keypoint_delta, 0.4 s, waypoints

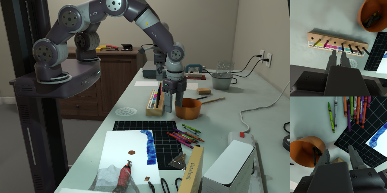R 113 362 881, 0 100 8, -70 6 -71, 57. L 68 298 1092, 0 100 0, -13 0 -99, 16. Base. Camera 442, 0 34 94, 100 1 0

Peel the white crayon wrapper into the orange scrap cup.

R516499508514504469485495491 L500500500 B500500500
